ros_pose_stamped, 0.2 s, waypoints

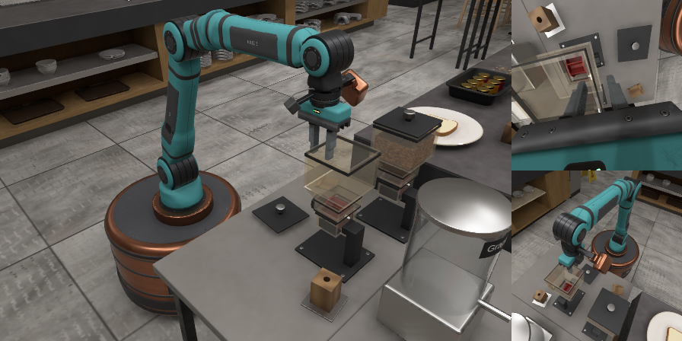R 766 -270 283, 1 -1 -100, -95 31 -1, 34. Camera 1035 -1035 752, -42 72 -54, 87 49 -3
pose: {position: {x: 0.7658, y: -0.2699, z: 0.2831}, orientation: {x: -0.585, y: 0.811, z: -0.006, w: 0.003}}
gripper: {position: 0.0336}

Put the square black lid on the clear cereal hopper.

pose: {position: {x: 0.7597, y: -0.2679, z: 0.3278}, orientation: {x: -0.585, y: 0.811, z: -0.006, w: 0.003}}
